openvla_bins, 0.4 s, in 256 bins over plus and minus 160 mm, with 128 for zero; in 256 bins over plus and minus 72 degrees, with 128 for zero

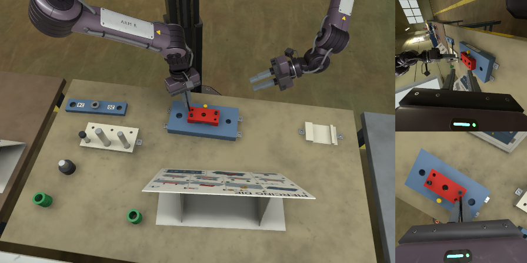R -39 -104 956, 12 65 75, -88 42 -21, 5. L 200 -168 924, -90 31 30, 44 60 67, 28. Base. Camera 902, -1 -47 -89

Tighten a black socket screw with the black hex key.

134 140 128 128 128 128 1 128 128 128 128 128 128 64 128 128 128
